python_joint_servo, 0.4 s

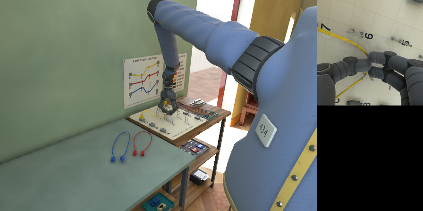R joints 124 59 116 80 35 29 -24, 189 -1043 48, -6 6 -100, -83 55 8, 0, tips 0 -9 158, 15 5 159, -15 7 160. Torso joints 739. Base. Camera 399 287 684, -10 -91 -40, -100 9 5
arm.servo_j([2.165, 1.022, 2.022, 1.401, 0.610, 0.510, -0.419])
arm.gripper.move(0.000)
arm.move_thumb(0.000, -0.009, 0.158)
arm.move_index(0.015, 0.005, 0.159)
arm.move_middle(-0.015, 0.007, 0.160)
torso.move(0.739)
base.move(0.000, 0.000, 0.000)

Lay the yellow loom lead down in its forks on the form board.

arm.servo_j([2.175, 0.993, 1.990, 1.415, 0.629, 0.521, -0.430])
arm.move_thumb(0.000, -0.006, 0.156)
arm.move_index(0.015, 0.004, 0.158)
arm.move_middle(-0.015, 0.004, 0.158)
